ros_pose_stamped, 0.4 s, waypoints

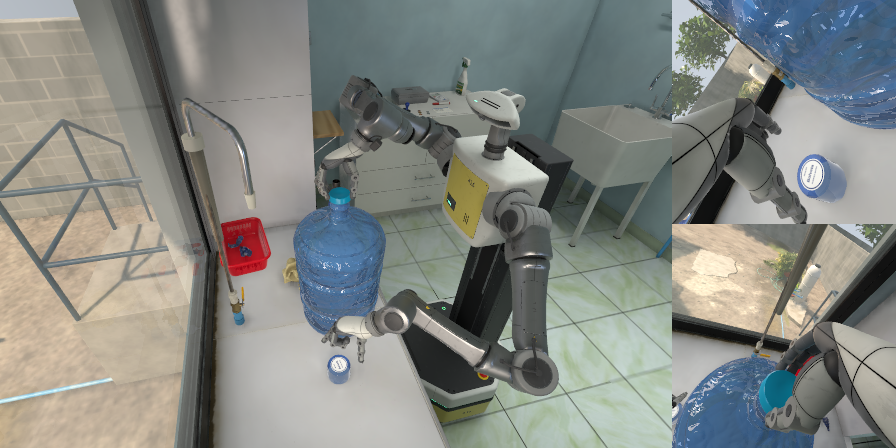R 579 84 505, 3 16 -99, 93 -37 -3, 52, tips 12 9 134, 25 75 135, 6 80 135, -11 74 131. L 614 309 124, 24 10 -97, -80 59 -14, 71, tips 9 8 134, 16 -110 135, 7 -47 80, -11 -43 71. Camera 771 888 1044, -18 -77 -61, -97 23 0
right_pose: {position: {x: 0.5792, y: 0.0836, z: 0.5051}, orientation: {x: -0.825, y: -0.560, z: -0.058, w: 0.059}}
right_gripper: {position: 0.0519}
right_thumb: {thumb_x: 0.0118, thumb_y: 0.0092, thumb_z: 0.1335}
right_index: {index_x: 0.0249, index_y: 0.0750, index_z: 0.1351}
right_middle: {middle_x: 0.0058, middle_y: 0.0795, middle_z: 0.1351}
right_ring: {ring_x: -0.0114, ring_y: 0.0736, ring_z: 0.1312}
left_pose: {position: {x: 0.6140, y: 0.3089, z: 0.1244}, orientation: {x: -0.453, y: 0.882, z: -0.013, w: 0.130}}
left_gripper: {position: 0.0709}
left_thumb: {thumb_x: 0.0090, thumb_y: 0.0083, thumb_z: 0.1336}
left_index: {index_x: 0.0163, index_y: -0.1104, index_z: 0.1349}
left_middle: {middle_x: 0.0067, middle_y: -0.0473, middle_z: 0.0797}
left_ring: {ring_x: -0.0108, ring_y: -0.0433, ring_z: 0.0710}

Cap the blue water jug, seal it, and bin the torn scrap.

right_pose: {position: {x: 0.5799, y: 0.0837, z: 0.4895}, orientation: {x: -0.825, y: -0.559, z: -0.055, w: 0.059}}
right_gripper: {position: 0.0370}
right_thumb: {thumb_x: 0.0169, thumb_y: 0.0613, thumb_z: 0.1185}
right_index: {index_x: 0.0221, index_y: 0.0496, index_z: 0.1264}
right_middle: {middle_x: 0.0058, middle_y: 0.0636, middle_z: 0.1301}
right_ring: {ring_x: -0.0108, ring_y: 0.0667, ring_z: 0.1293}
left_pose: {position: {x: 0.6139, y: 0.3087, z: 0.1240}, orientation: {x: -0.453, y: 0.882, z: -0.013, w: 0.130}}
left_gripper: {position: 0.0713}
left_thumb: {thumb_x: 0.0085, thumb_y: 0.0088, thumb_z: 0.1331}
left_index: {index_x: 0.0163, index_y: -0.1107, index_z: 0.1346}
left_middle: {middle_x: 0.0067, middle_y: -0.0473, middle_z: 0.0798}
left_ring: {ring_x: -0.0108, ring_y: -0.0433, ring_z: 0.0711}
